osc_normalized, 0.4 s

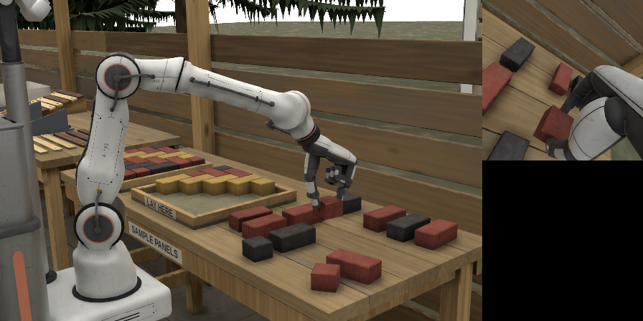R 608 -220 126, -1 0 -100, 99 -10 -1, 32, tips 21 29 177, 20 102 178, 9 64 89, -15 60 80, -31 59 72. Base. Camera -466 -1337 630, 56 79 -25, 81 -59 -3

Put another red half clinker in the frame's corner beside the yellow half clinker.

[0.182, 0.559, -0.014, 0.005, -0.007, 0.043, 0.75, 0.000, 0.000, 0.000, 0.000, 0.000, 0.000, 0.000, 0.000, 0.000, 0.000, 0.000, 0.000, 0.000, 0.000, 0.000, 0.000, 0.000, 0.000]
